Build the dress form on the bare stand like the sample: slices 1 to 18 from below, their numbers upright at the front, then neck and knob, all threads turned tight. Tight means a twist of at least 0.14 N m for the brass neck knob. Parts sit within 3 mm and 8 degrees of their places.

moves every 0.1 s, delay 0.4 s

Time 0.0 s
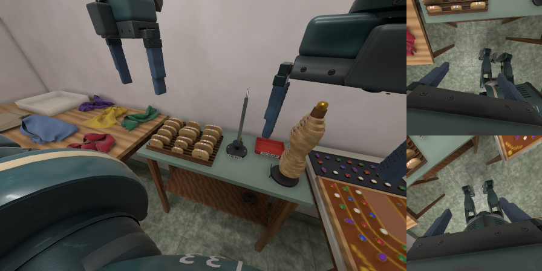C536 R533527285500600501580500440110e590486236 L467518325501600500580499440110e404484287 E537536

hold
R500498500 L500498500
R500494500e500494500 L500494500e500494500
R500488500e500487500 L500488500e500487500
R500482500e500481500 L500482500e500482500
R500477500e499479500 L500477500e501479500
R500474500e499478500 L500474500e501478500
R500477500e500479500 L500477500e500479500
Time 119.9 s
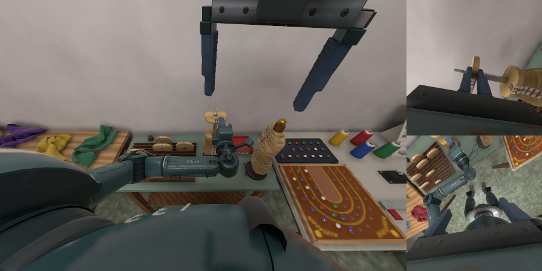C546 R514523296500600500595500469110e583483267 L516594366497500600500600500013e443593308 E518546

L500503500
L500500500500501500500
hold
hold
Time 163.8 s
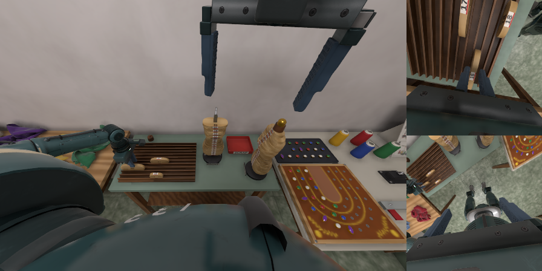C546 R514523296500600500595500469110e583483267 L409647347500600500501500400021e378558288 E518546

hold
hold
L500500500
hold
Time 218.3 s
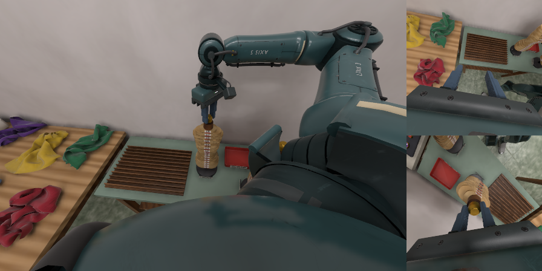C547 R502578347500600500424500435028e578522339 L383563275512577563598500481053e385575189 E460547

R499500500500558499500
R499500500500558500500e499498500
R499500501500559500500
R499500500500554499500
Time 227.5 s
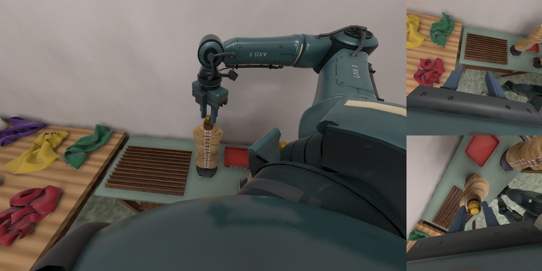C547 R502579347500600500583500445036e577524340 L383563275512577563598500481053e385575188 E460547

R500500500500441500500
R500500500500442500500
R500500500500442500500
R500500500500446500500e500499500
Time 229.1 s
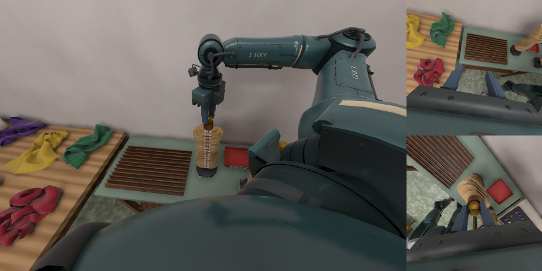C547 R502579347500600500570500571027e577525340 L383563274512577563598500481053e385575188 E460547

R499500499500559500500
R499500499500559499500
R499500499500558499500
R499500499500558500500e498498500
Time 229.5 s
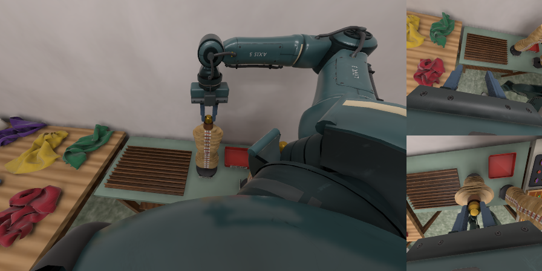C547 R502579347500600500598500480027e578524340 L383563274512577563598500481053e385575188 E460547

R498500499500559500500
R498500500500558500500
R498500500500558500500e498498500
R498500500500558500500
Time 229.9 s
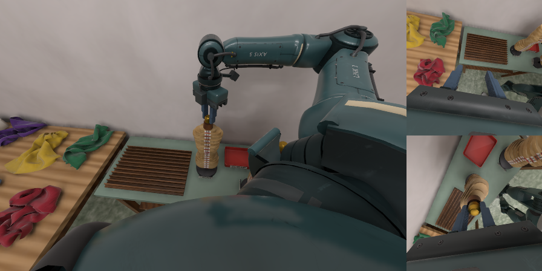C547 R502579347500600500546500411027e577523340 L383563274512577563598500481053e385575188 E460547

R498501500501558500500
R498501501501559500500e498496500
R498500501500559500500
R498500501500558500500
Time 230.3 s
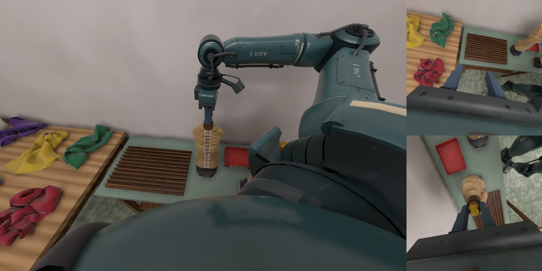C547 R502579347500600500471500404027e577523340 L383563275512577563598500481053e385575189 E460547

R499500501500558500500
R499500501501558499500e499496500
R499500501501558499500
R499500501500559499500
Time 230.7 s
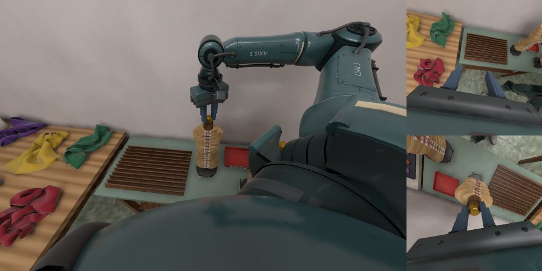C547 R502579347500600499404500472027e577522340 L383563275512577563598500481053e385575189 E460547

R499500501500558500500
R500500501500558500500e500497499
R500500501500555499500
R500500501500534499500
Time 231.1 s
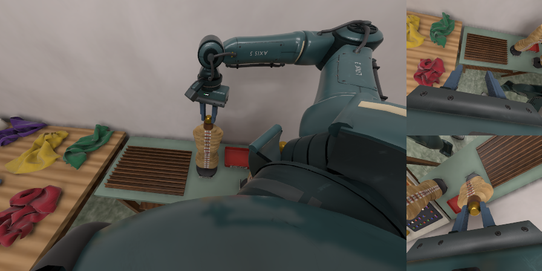C547 R502579347500600500418500557027e577522339 L383563275512577563598500481053e385575189 E460547

R500500500500512500500
hold
hold
R500500500500475500510
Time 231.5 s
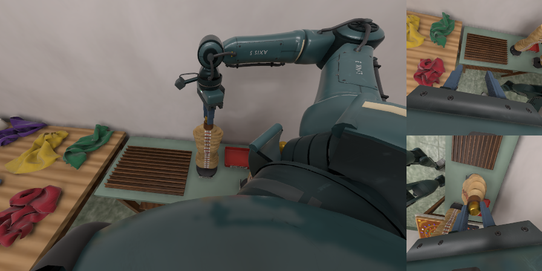C547 R502579347500600500474500597027e577521339 L383563275512577563598500481053e385575189 E460547

R500500500500450500509
R500500500500442501500e499501500
R500500500500442501500
R500500500500442500500
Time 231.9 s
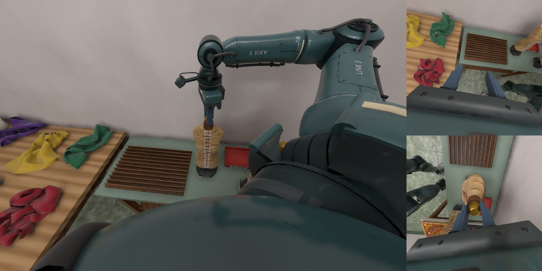C547 R502579347500600500474500597028e577521339 L383563275512577563598500481053e385575188 E460547

R500501500500442500500e500500500
R500500500500442500500
R500499500500442500500
R501500500500441500500e500501500
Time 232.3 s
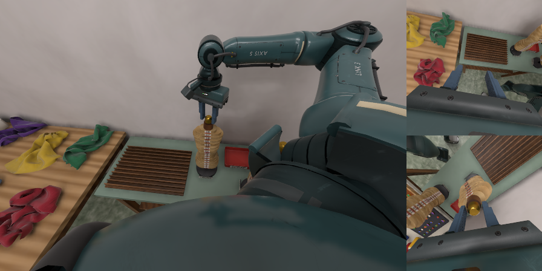C547 R502579347500600500409500542036e577522339 L383563275512577563598500481053e385575188 E460547

R500500500499441501500
R500500500499442501500
R500500500500442500500e501499500
R500500500500442500500
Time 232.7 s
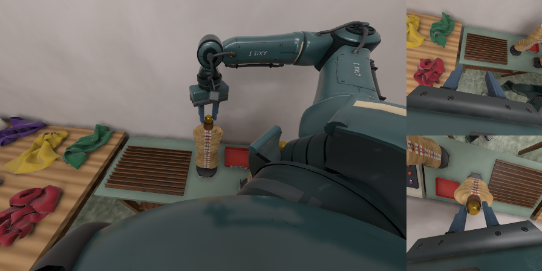C547 R502579347500600500410500457036e577522340 L383563274512577563598500481053e385575189 E460547

R500500500500442501500
R500501500500442501500
R500500500500441500500e501499500
R500500500500441500500
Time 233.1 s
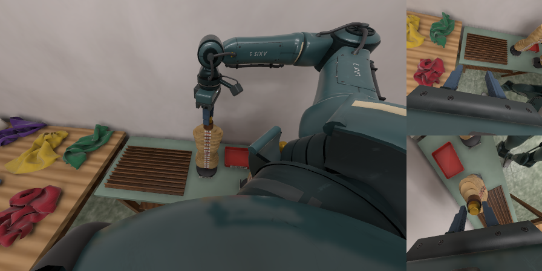C547 R502579347500600500488500401036e577522340 L383563275512577563598500481053e385575189 E460547

R499499501500442501500
R500500500500442500500
R500500500500442500500e501500500
R500501500499442500500
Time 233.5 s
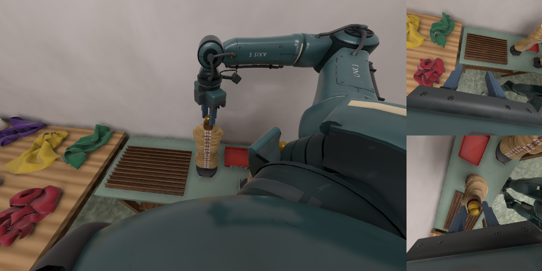C547 R502579347500600500561500421036e577523340 L383563274512577563598500481053e385575188 E460547

R500500500500442500500
R500500500500441500500e501499500
R500500500500441500500
R500500500500442501500
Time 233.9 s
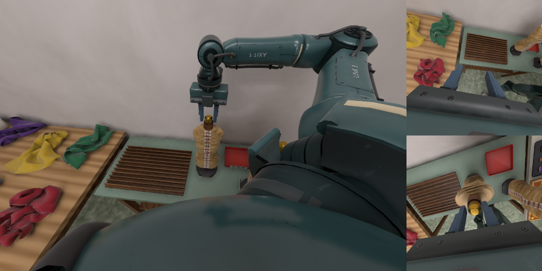C547 R502579347500600500600500496036e577524340 L383563274512577563598500481053e385575188 E460547

R500500500499446500500
R501500500500466500500
R500500500500488500500
hold
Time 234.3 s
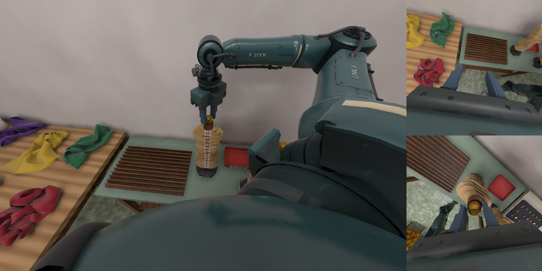C547 R502579347500600500566500575036e577524340 L383563275512577563598500481053e385575189 E460547

hold
R500500500500525500485e501497499
R500500500500550500500
R500500500500558500500
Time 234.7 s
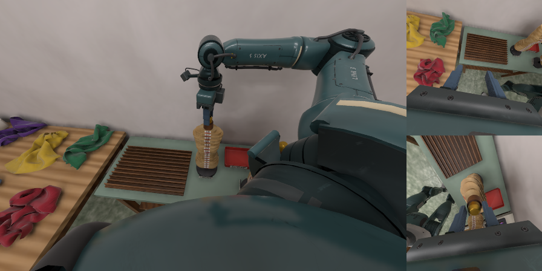C547 R502579347500600500529500596036e577525340 L383563274512577563598500481053e385575188 E460547

R500500500500558499500
R500500500500558499500e499496500
R500500500500558500500
R499500499501558500500
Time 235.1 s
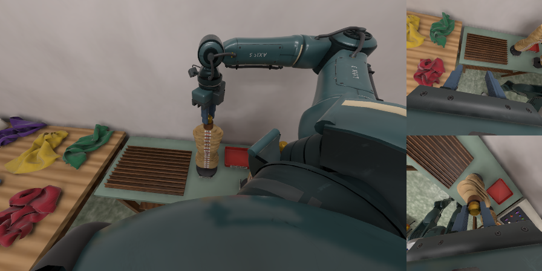C547 R502579347500600500570500571028e577524340 L383562274512577563598500481053e385575189 E460547

R499500499500559499500
R499500499500558500500e498498500
R499500499500558500500
R499500500500558500500
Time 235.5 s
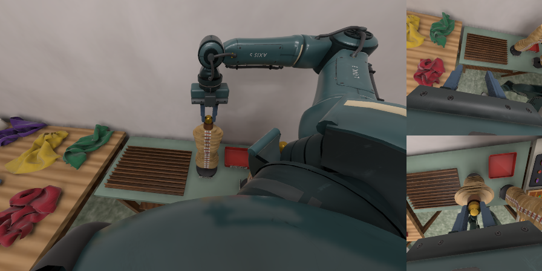C547 R502579347500600500598500480027e577524340 L382563274512577563598500481053e385575188 E460547

R499500500500559500500e498497500
R498500500500558500500
R498500500500558500500
R498500500500559500500e499497500
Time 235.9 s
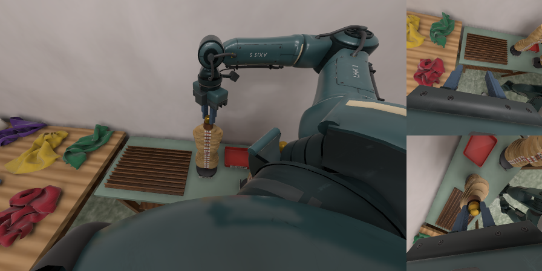C547 R502579347500600500556500417027e577524340 L383563274512577563598500481053e385575189 E460547

R498500500500559500500
R498500500500558500500
R499500501500558500500
R499500501500558499500e498496500
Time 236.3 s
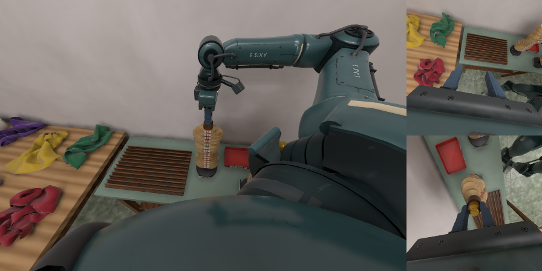C547 R502579347500600500461500408027e577523340 L382563275512577563598500481053e385575188 E460547

R499500501500559499500
R499500501501559499500
R499500501501559499500
R499500501500558499500e499496500
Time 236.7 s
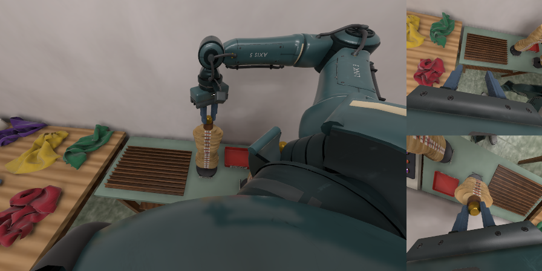C547 R502579347500600499408500461027e578523340 L383563275512577563598500481053e385575189 E460547

R499500501500558500500
R499500501500559499500
R500500501500555499500
R500500500500534500500e500497499
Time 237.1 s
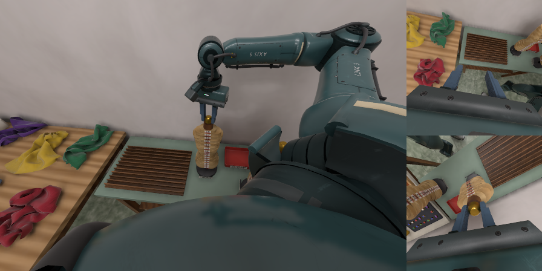C547 R502579347500600500418500557027e577522339 L383563275512577563598500481053e385575189 E460547

R500500500500512500500
hold
hold
R500500500500476500510
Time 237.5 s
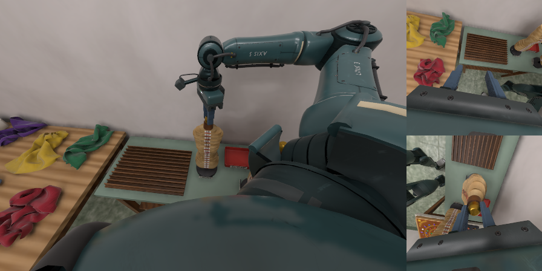C547 R502579347500600500477500597027e577521339 L383563275512577563598500481053e385575189 E460547

R500500500500453500509
R500500500500445500500
R500500500500444501500e499501500
R500500500500444501500
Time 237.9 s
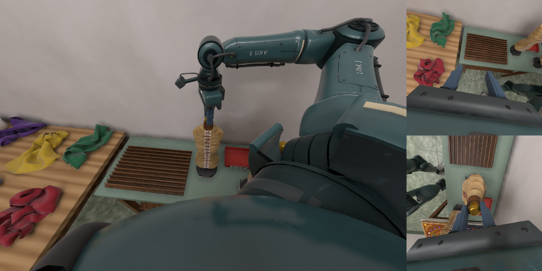C547 R502579347500600500474500597028e577521339 L383563274512577563598500481053e385575188 E460547

R500499500500445501500
R500500500500445500500e500500500
R500500500500444500500
R500500500500444500500
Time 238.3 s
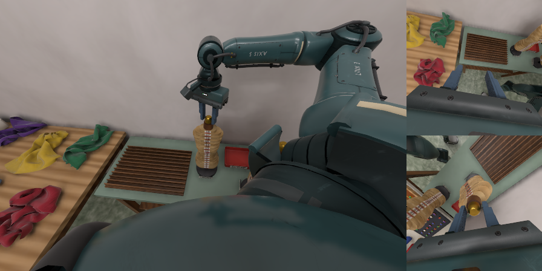C547 R502579347500600500407500536036e577522339 L383563275512577563598500481053e385575189 E460547

R500500500500445500500e501499500
R500500500500444501500
R500500500500444501500
R500500500500444500500
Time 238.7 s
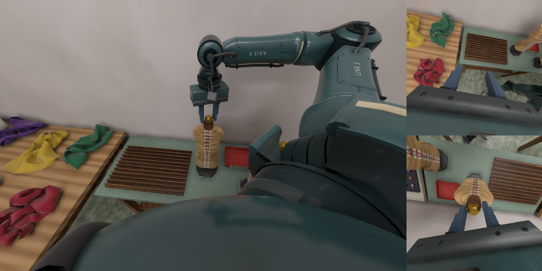C547 R502579347500600500411500454036e577522340 L383562275512577563598500481053e385575189 E460547

R500500500500444500500
R500500500500444500500e500499500
R500500500500445500500
R500500500500445500500
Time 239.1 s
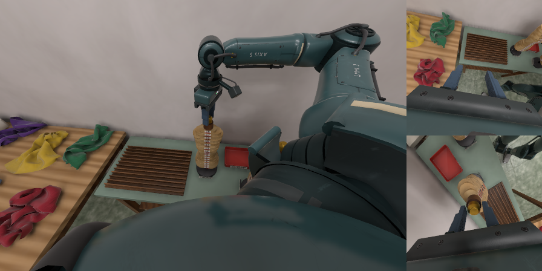C547 R502579347500600500465500406036e577523340 L383563275512577563598500481053e385575189 E460547

R500501500499444500500
R500500501499444501500e501499499
R500500500500444501500
R500499500500445500500
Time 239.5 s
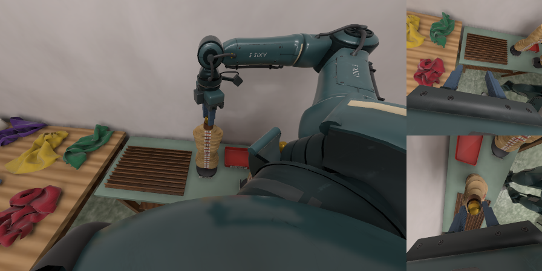C547 R502579347500600500556500417036e577524340 L383563275512577563598500481053e385575188 E460547

R500500500500448500500
R500500500500467500500
R500500500500489500500
hold
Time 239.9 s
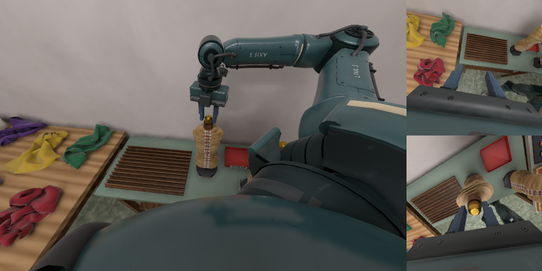C547 R502579347500600500599500487036e577524340 L383563275512577563598500481053e385575189 E460547

R500500500
R500500500500504500476
R500500500500522500500
R500500500500542500500e501496499
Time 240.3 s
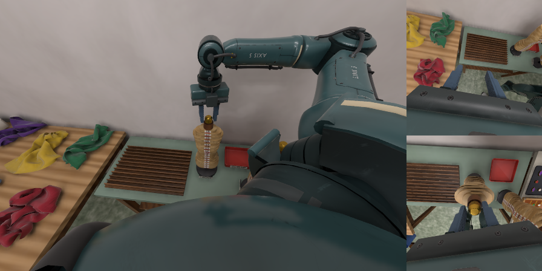C547 R502579347500600500599500517036e577524340 L383563275512577563598500481053e385575189 E460547

R499500500500551500500
R499500500500553499500
R499500500500553500500
R499500500500553500500
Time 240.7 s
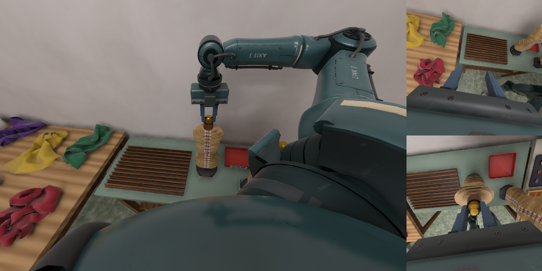C547 R502579347500600500599500484028e577524340 L383563274512577563598500481053e385575189 E460547

R499500500500554500500e500495499
R499500500500553500500
R499500500500553500500
R499500500500553500500
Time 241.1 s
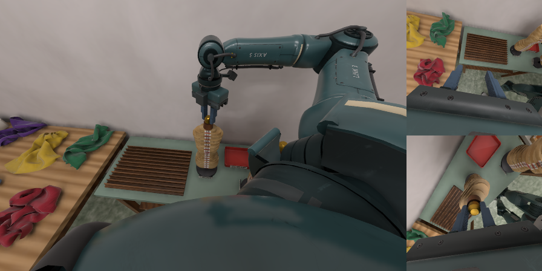C547 R502579347500600500565500424028e577524340 L383563274512577563598500481053e385575188 E460547

R499500500500553499500
R499500500500553499500
R499500500500553500500e500496499
R499500500501554500500
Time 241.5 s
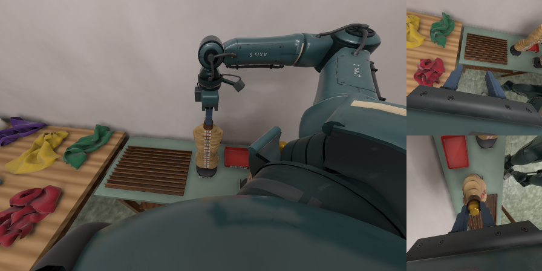C547 R502579347500600500490500401028e577523339 L383563275512577563598500481053e385575189 E460547

R499500500501553499500
R499500500500550499500
R499500500500531500500
R499500499500511500500
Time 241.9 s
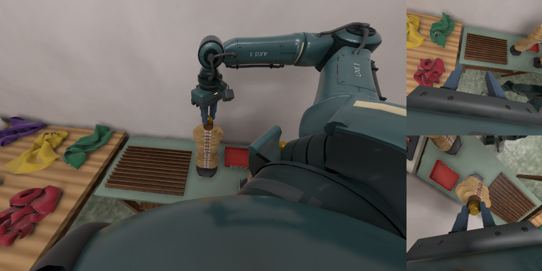C547 R502579347500600500416500446028e577522339 L383563275512577563598500481053e385575189 E460547

hold
hold
hold
R499500499500523500500
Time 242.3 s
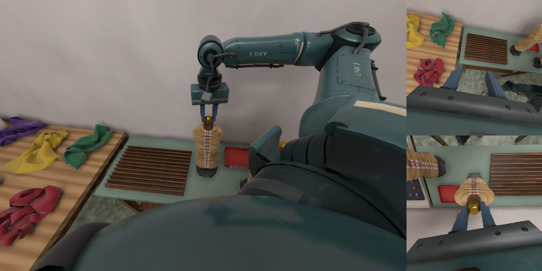C547 R502579347500600500400500490027e577522339 L383563274512577563598500481053e384575188 E460547

R499500499500545500500e501496499
R499500499500554500500
R499500500500555500500
R499500500500554500500
R499500500500551500500e499497500
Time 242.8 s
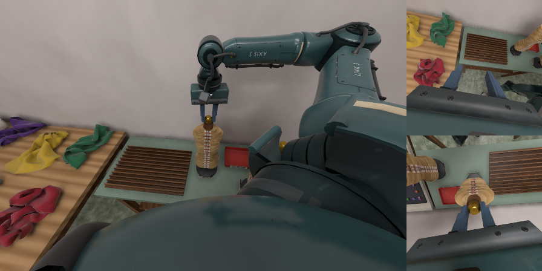C547 R502579347500600500401500514028e577522339 L383563274512577563598500481053e384575188 E460547

R499500500500532500500
hold
hold
hold
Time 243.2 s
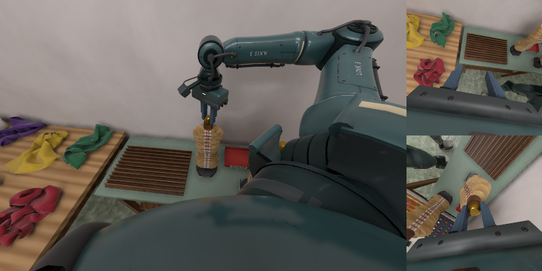C547 R502579347500600500441500581028e577521339 L383562274512577563598500481053e385575189 E460547

hold
R500500501499501500511
hold
hold
hold
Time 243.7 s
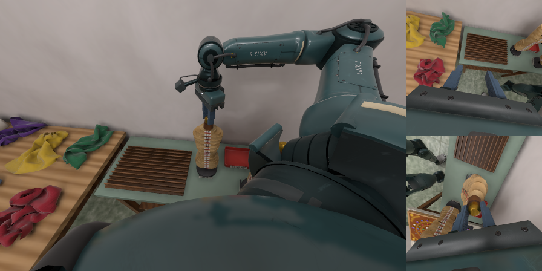C547 R502580347500600500457500590027e577521339 L383563275512577563598500481053e385575188 E460547

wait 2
R500492500
R500478500
R500467500
R500464500
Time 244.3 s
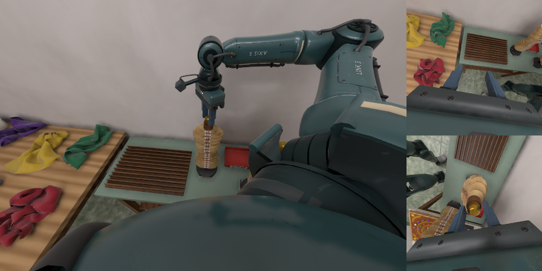C547 R502580347500600500457500590039e577521339 L383563275512577563598500481053e385575188 E460547

R500471500
R500483500
R500493500
hold
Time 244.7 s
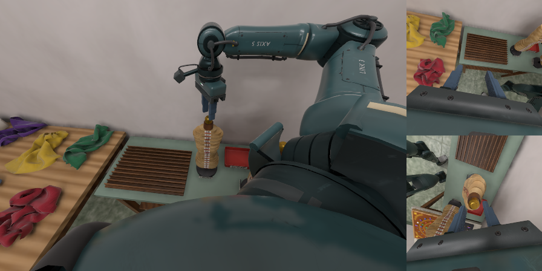C547 R502569347500600500458500591039e577518339 L383563275512577563598500481053e385575188 E460547

hold
R500500500
hold
hold
